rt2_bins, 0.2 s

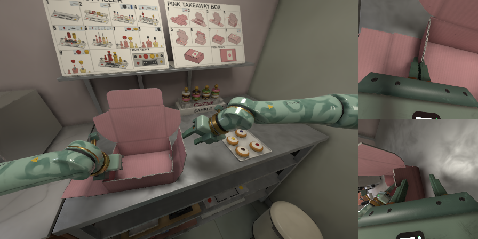R 506 -176 112, 47 46 -75, -13 -80 -58, 56. L 538 125 25, 50 -8 -86, -15 -99 0, 3. Base. Head -18 35. Camera 195 -28 444, 78 -25 -57, -31 -95 0

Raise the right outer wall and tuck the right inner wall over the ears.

0 131 152 126 128 128 128 125 129 128 126 127 131 128 245 128 128 128 128 128
